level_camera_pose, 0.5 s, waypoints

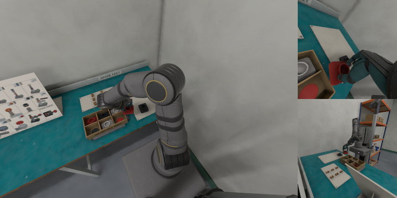R -127 586 385, 0 100 1, 69 0 72, 20, tips 14 16 105, 14 60 105, 5 37 53. Base. Camera 1484, 0 79 61, 100 0 0
R468647346500600501569500572020t500500500i500500500m500500500 B500500500

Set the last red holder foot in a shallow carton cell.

R453649337500600501538499593004t502520495i502481494 B500499500
